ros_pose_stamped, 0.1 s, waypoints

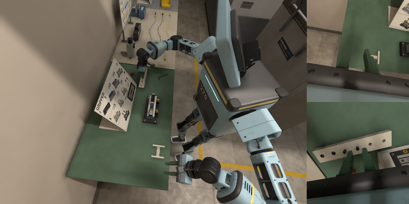R 405 -426 68, -1 1 -100, 34 94 1, 22. L 409 316 236, 62 -25 -74, -36 -93 0, 30. Base. Camera 539 392 984, -15 -51 -85, -98 20 6
right_pose: {position: {x: 0.4053, y: -0.4261, z: 0.0680}, orientation: {x: -0.172, y: -0.985, z: -0.006, w: 0.004}}
right_gripper: {position: 0.0225}
left_pose: {position: {x: 0.4090, y: 0.3161, z: 0.2358}, orientation: {x: 0.917, y: -0.172, z: 0.353, w: 0.068}}
left_gripper: {position: 0.0296}
base: {forward: 0.0000, left: 0.0000, turn_left: 0.000}

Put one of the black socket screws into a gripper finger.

right_pose: {position: {x: 0.4047, y: -0.4258, z: 0.0674}, orientation: {x: -0.162, y: -0.987, z: -0.001, w: 0.001}}
left_pose: {position: {x: 0.4091, y: 0.3151, z: 0.2365}, orientation: {x: 0.917, y: -0.173, z: 0.352, w: 0.068}}
